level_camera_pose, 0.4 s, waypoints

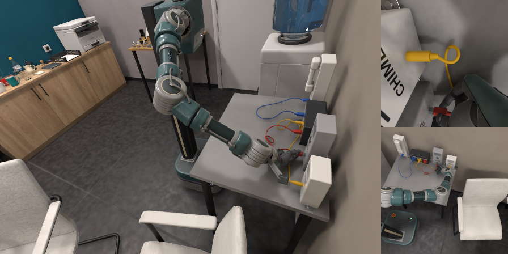R 294 583 457, 92 8 39, -13 99 9, 0, tips 14 36 124, 16 57 125, 7 45 62, -10 43 56, -22 42 51. Base. Camera 624, -11 64 76, 99 17 0
R574646364592508539487599509000t500500500i500500500m500500500r500500500l500500500 B500500500

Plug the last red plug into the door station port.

R575645364592508538487599509000t505530487i507470484m500499501l501499500
